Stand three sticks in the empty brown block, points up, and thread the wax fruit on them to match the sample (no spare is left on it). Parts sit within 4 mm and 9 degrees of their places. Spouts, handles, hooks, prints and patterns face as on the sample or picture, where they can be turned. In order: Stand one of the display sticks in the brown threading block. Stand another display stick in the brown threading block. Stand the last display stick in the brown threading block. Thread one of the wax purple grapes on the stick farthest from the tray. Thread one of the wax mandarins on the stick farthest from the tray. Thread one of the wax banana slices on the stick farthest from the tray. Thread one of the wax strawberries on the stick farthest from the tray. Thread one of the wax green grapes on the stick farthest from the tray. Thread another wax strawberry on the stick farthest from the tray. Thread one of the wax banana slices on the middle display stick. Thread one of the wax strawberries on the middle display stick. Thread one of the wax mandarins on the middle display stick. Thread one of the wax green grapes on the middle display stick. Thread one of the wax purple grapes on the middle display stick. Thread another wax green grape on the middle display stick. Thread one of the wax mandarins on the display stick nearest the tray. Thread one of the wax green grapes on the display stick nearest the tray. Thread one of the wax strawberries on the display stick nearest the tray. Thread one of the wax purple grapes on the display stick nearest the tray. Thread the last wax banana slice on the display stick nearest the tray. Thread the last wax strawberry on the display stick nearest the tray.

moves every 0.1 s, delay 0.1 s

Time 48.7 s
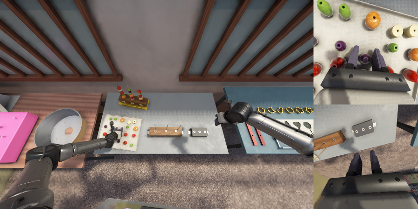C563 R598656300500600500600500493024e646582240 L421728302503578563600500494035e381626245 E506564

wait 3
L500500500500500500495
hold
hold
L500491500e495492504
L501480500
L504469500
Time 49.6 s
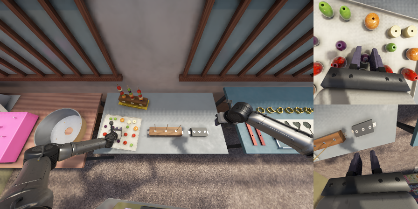C563 R598656300500600500600500493024e646582240 L422725302503578563600500494025e380625245 E506564

L511463497
L524466492
L537472489
L545477487
L547478486
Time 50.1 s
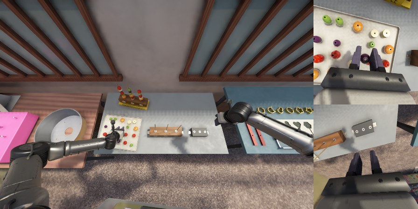C563 R598656300500600500600500493024e646582240 L434708299503578563600500494025e375618247 E506564

L546478486
L546478486
L546479486e520513511
L546478486
L546478486
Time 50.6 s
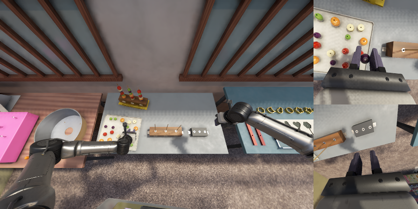C563 R598656300500600500600500493024e646582240 L459696292503578563600500494025e383624251 E506564

L546479485
L546479485
L546478487
L547478489
L547478492
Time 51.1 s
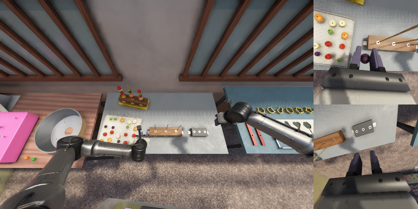C563 R598656300500600500600500493024e646582240 L484685285503578563600500494025e400634257 E506564

L548477495
L547477498
L547477500
L547478503
L548478505
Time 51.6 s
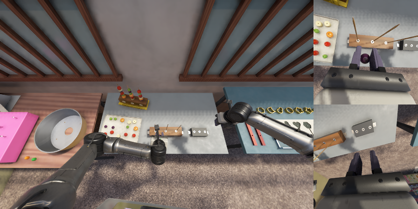C563 R598656300500600500600500493024e646582240 L510672284503578563600500494025e425641263 E506564

L547477508
L547477509
L545479509
L538482507
L529486505
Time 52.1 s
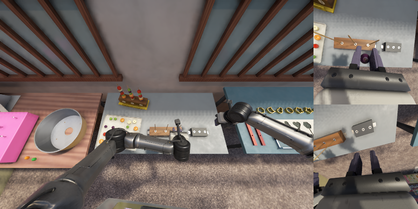C563 R598656300500600500600500493024e646582240 L535660289503578563600500495025e452639269 E506564

L517494504
L509500502
L503503501
L501503500
hold
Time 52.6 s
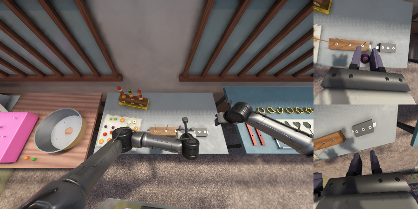C563 R598656300500600500600500493024e646582240 L542659290503578563600500494025e461637270 E506564

hold
hold
L500500509
L501501518
L501501524
L501501524
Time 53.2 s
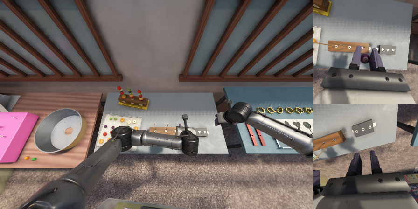C563 R598656300500600500600500493024e646582240 L543659295503578563600500495025e461636271 E506564

L501502517
L500504509
L500507503
L500510501
L500518499
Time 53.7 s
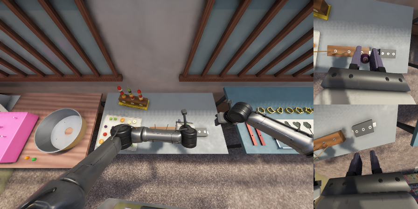C563 R598656300500600500600500493024e646582240 L543661302503578563600500494025e460634273 E506564

L500527499
L500537500
L501545500
L501549499
L501549499
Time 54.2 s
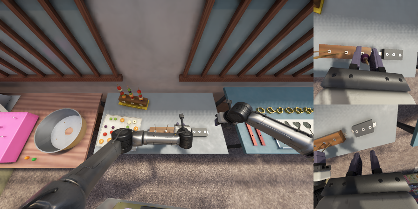C563 R598656300500600500600500493024e646582240 L543680302503578563600500495025e460638269 E506564

L500549499
L500549499
L500547499
L500543499
L500532498
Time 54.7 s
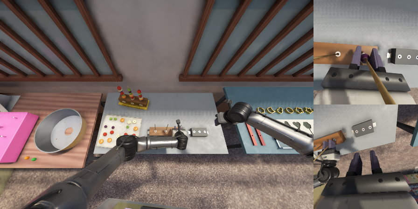C563 R598656300500600500600500493024e646582240 L543707302503577563600500494025e465642261 E506564

L500520498
L500509498
hold
hold
hold
L500499498499500500511
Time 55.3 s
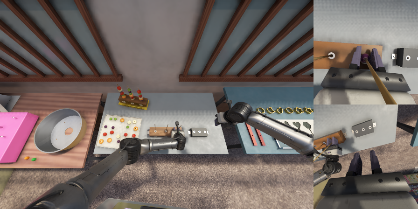C563 R598656300500600500600500493024e646582240 L543714302503577563600500494025e469643257 E506564

hold
hold
hold
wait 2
L500499496
L499498487
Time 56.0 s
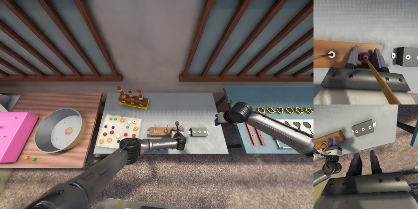C563 R598656300500600500600500493024e646582240 L543714302503578563600500494036e469643257 E506564

L497497476
L494496466500499500500
L486496466500497500511
L474498475500493500500
L461499487500490500500
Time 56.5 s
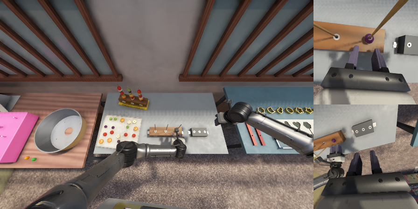C563 R598656300500600500600500493024e646582240 L540712288503578563600500496036e463647253 E506564

L452500496500487500500
L447501499500485500500
L446501500500485501500
L446500501500485501500
L446500501500485500500e462500496
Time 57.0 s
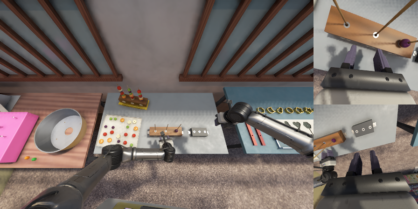C563 R598656300500600500600500493024e646582240 L515712284488578561598500520047e443651249 E506564

L447501501501485500500e463499496
L447501501500485501500
L447501503500484501500
L448500508500484500500
L450501515500484500500
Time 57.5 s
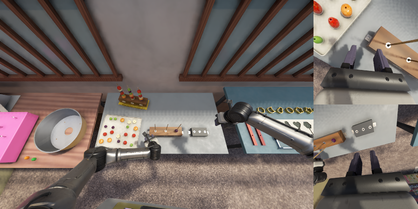C563 R598656300500600500600500493024e646582240 L486712284470578555588500547047e423650245 E506564

L453501523500483500500
L460501530500484500500
L466502536500485501500
L474503536500487501500
L480504530500489500500
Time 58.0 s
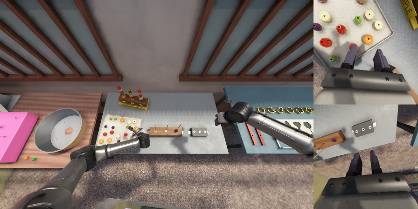C563 R598656300500600500600500493024e646582240 L461713296455578544570500571047e412646246 E506564

L487506520500492500500
L493508511
L498507504500499500500
L500505501
L500503500
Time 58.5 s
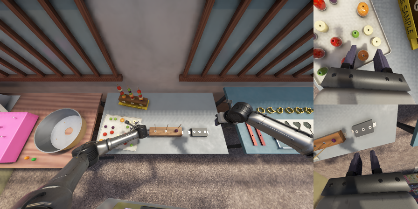C563 R598656300500600500600500493024e646582240 L454716306450578538561500579047e415645250 E506564

hold
hold
L499507500
L498514500
L498520500
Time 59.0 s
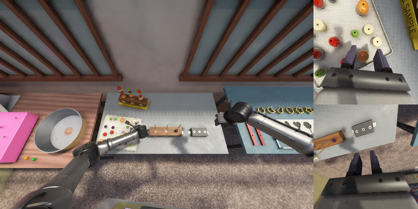C563 R598656300500600500600500493024e646582240 L454719306450578538561500579047e415646249 E506564

L499522500
L500518500
L500512499
hold
L500502500
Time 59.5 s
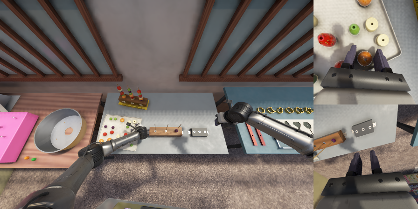C563 R598656300500600500600500493024e646582240 L454728306450578538561500579047e420648249 E506564

L500500501
L500499501500500500486
hold
L500500500
hold
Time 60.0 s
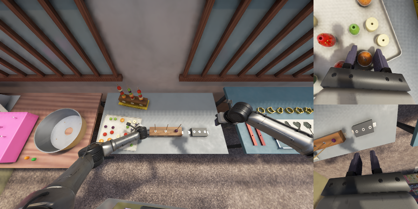C563 R598656300500600500600500493024e646582240 L454728306450578538561500579039e421648249 E506564

hold
hold
L500500500500500500495
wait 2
L500492500
L500482499
L503470498500501500500
L508463494500503500500
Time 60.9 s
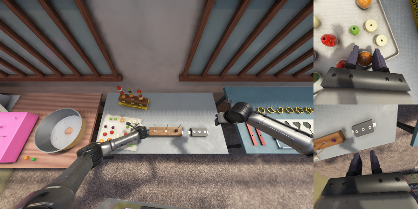C563 R598656300500600500600500493024e646582240 L454724306450578538561500579037e418647249 E506564

L518465486500506500500e488494501
L528470478500510500500e495498500
L535474474501512500500
L537476473500513500500
L538476473500513500500
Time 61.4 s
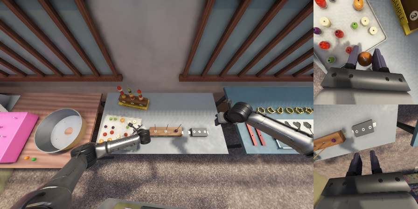C563 R598656300500600500600500493024e646582240 L465707298456578545571500570037e413646248 E506564

L539475475500513500500
L539475479500513500500
L541474483500514500500
L542472488500514500500
L543471492500513500500
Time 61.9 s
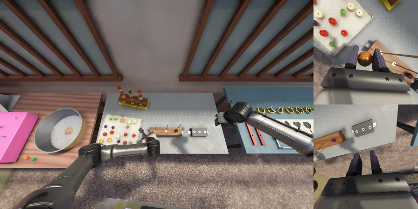C563 R598656300500600500600500493024e646582240 L487693286469578555587500550037e421647250 E506564

L544472496500513500500
L544472501500514500500
L544471504500514500500
L544471507500513500500
L544472507500512500500
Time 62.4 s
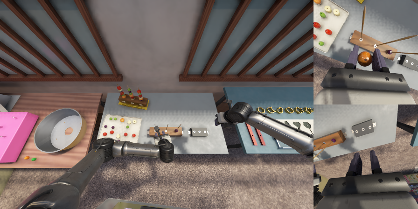C563 R598656300500600500600500493024e646582240 L511677285483578561597500526037e437646258 E506564

L543472508500513500500
L543472508500513499500
L541473507500512499500
L534478505500510500500
L526483504500508500500
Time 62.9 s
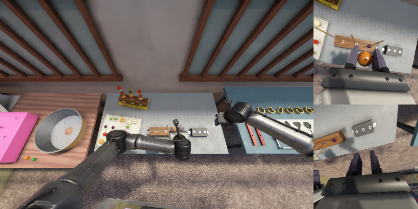C563 R598656300500600500600500493024e646582240 L534662290498578563600500503037e455639268 E506564

L516492503500505500500
L508499501
L503503500500501500500
L501503500
hold
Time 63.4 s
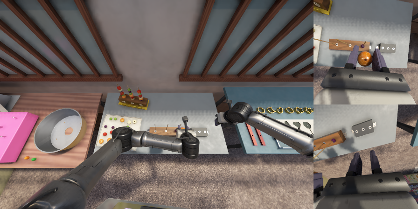C563 R598656300500600500600500493024e646582240 L542658291503578563600500494037e461636270 E506564

hold
hold
L500500508
L501501517
L501501523
L501500524
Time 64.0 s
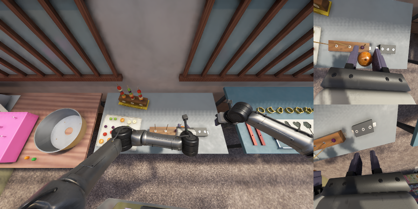C563 R598656300500600500600500493024e646582240 L543659295503578563600500494037e460635271 E506564

L501501519
L501503513
L500505506
L500506502
L500512500
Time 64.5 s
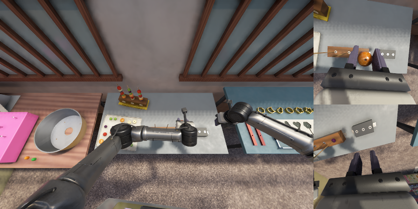C563 R598656300500600500600500493024e646582240 L543660303503578563600500494037e460633274 E506564

L500519500
L500529499
L500538499
L500544499
L501547498
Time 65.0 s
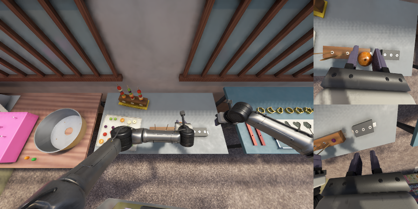C563 R598656300500600500600500493024e646582240 L543673304503578563600501494037e460636270 E506564

L500547498
L500546498
L500544499
L500540499
L500529499
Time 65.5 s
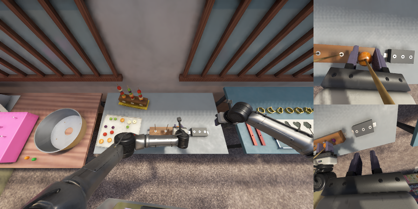C563 R598656300500600500600500493024e646582240 L543698303503578563600501494037e463641263 E506564

L500517499
L500508500
hold
hold
hold
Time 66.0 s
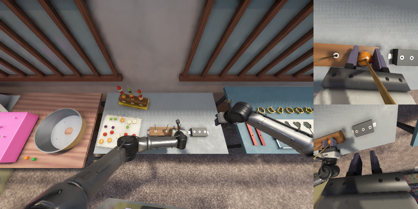C563 R598656300500600500600500493024e646582240 L543707303503578563600500494037e466642260 E506564

L500500500500500500511
hold
hold
hold
hold
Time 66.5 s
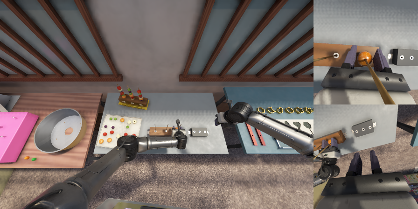C563 R598656300500600500600500493024e646582240 L543707303503578563600500494048e466642260 E506564

L499499494
L499498486
L496498475
L494496465500500500493
L485497465500502500500
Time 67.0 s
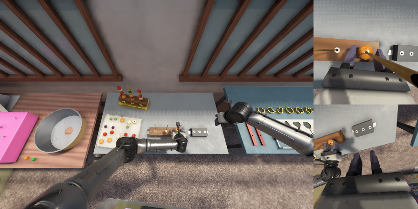C563 R598656300500600500600500493024e646582240 L542706297504578563600500494048e464644258 E506564

L473499473500504500500
L460502483500506500500
L453504490500508500500
L451505494500509500500
L450504497500509500500
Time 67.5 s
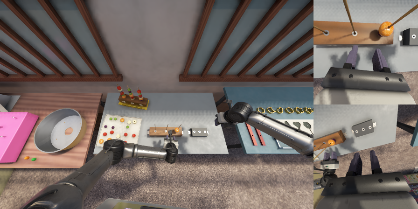C563 R598656300500600500600500493024e646582240 L527706283509578562599500485041e444648256 E506564

L450504500500509500500
L450504504500509500500
L452504511500509500500
L454504518500509500500
L457504524500509500500e461475512
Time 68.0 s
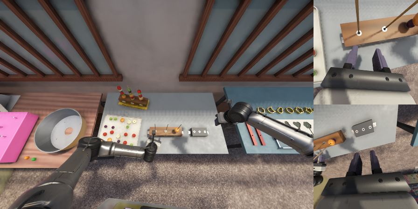C563 R598656300500600500600500493024e646582240 L499708283520578560595500468041e415641258 E506564

L459505529500509500500e467473513
L462504534500509500500
L464504537500509500500
L466504537500509500500
L467504536500508500500
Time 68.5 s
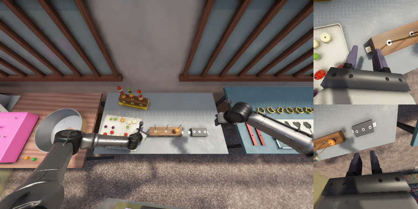C563 R598656300500600500600500493024e646582240 L477711299530578556588500452041e397628263 E506564

L467503536500508500500
L466503537500508500500
L470505533500507500500
L477506525500506500500
L486508515500504500500
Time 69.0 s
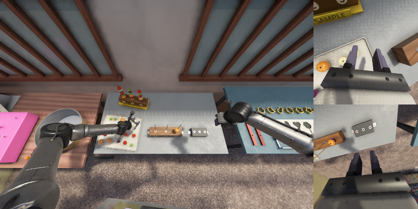C563 R598656300500600500600500493024e646582240 L458713318538578550580500440041e391618268 E506564

L492509508500502500500
L497508503
L500505500
L500502500
hold
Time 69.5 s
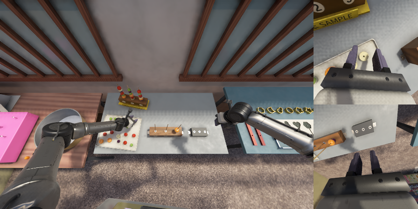C563 R598656300500600500600500493024e646582240 L454717322540578549577500437041e393619269 E506564

hold
L500501500
L500506500
L500513500
L501520499
L501522499
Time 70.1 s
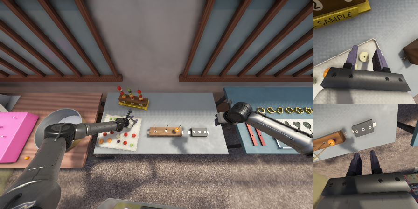C563 R598656300500600500600500493024e646582240 L454720322540578549577500437041e394621268 E506564

L500518499
L500512500
L499506500
hold
L500500500
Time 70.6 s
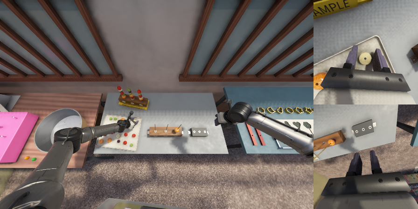C563 R598656300500600500600500493024e646582240 L454728322540578549577500437041e399628264 E506564

L500500500500500500486
hold
hold
hold
hold
hold
